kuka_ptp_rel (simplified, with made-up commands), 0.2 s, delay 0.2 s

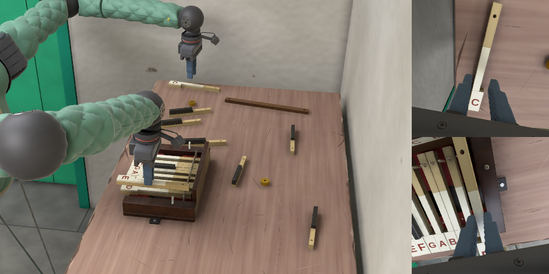R joints 119 32 -117 125 -75 68 84, 581 -40 101, -1 0 -100, 0 -100 0, 11. L joints 118 93 -117 110 -91 91 9, 581 671 60, 0 0 -100, -16 -99 0, 25. Torso joints 545. Base. Camera 892 -1284 1024, -11 84 -53, 99 13 1

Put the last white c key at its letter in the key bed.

R: PTP_REL {A1 0.02, A2 -0.18, A3 -0.60, A4 0.04, A5 -0.27, A6 -0.56, A7 0.05}
R: GRIP(6.7)
L: PTP_REL {A1 -0.46, A2 -0.02, A3 -0.30, A4 -0.02, A5 -0.23, A6 -0.72, A7 0.01}
